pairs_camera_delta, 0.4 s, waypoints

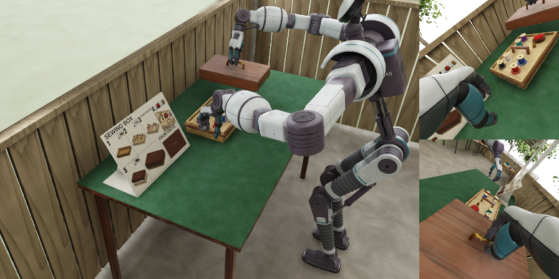R 152 -455 2287, -1 81 59, -43 53 -73, 6, tips 21 44 153, 29 70 154, 6 71 154. L 7 -41 1782, -1 81 58, 61 47 -64, 50, tips 21 -23 153, 30 -93 155, 6 -93 155. Base. Camera 1158, 1 -81 -58

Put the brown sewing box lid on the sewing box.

R: position x=+1 y=-26 z=-19 rotation rx=-0.1 ry=+0.0 rz=+0.0 grip=-6 thumb thumb_x=+2 thumb_y=+22 thumb_z=-8 index index_x=+0 index_y=-15 index_z=-6 middle middle_x=+1 middle_y=-7 middle_z=-4 | L: position x=+0 y=+0 z=+0 grip=+1 thumb thumb_x=+0 thumb_y=+0 thumb_z=+0 index index_x=+0 index_y=+0 index_z=+0 middle middle_x=+0 middle_y=+0 middle_z=+0 | base forward=+0 left=+0 turn_left=+0.0
